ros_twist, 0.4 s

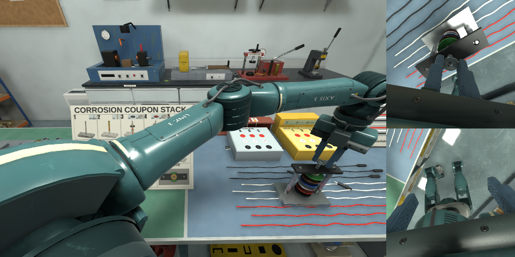R 335 -110 449, 0 0 -100, 0 -100 0, 110. L 578 16 178, -1 1 -100, -4 -100 -1, 22. Base. Head 44 34. Camera 93 61 501, 60 57 -56, 69 -72 0

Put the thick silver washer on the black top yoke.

right_twist: {linear: {x: 0.000, y: 0.000, z: 0.000}, angular: {x: 0.00, y: 0.00, z: 0.00}}
right_gripper: {position: 0.110}
left_twist: {linear: {x: 0.000, y: 0.002, z: -0.023}, angular: {x: 0.00, y: 0.00, z: 0.00}}
left_gripper: {position: 0.012}
cmd_vel: {linear: {x: 0.000, y: 0.000}, angular: {z: 0.000}}
head: {pan: 0.00, tilt: 0.00}
